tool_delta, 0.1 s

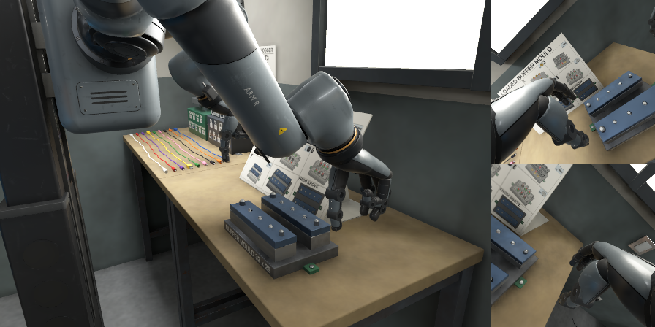R 174 261 518, 0 100 -1, 86 1 52, 60, tips 16 8 124, 27 85 124, 6 85 125, -13 40 66. L -12 215 760, 1 100 1, -88 1 -47, 73, tips 17 -2 124, 28 -91 125, 6 -91 125, -13 -40 67. Base. Camera 409, -1 30 95, 100 3 0

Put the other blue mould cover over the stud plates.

done
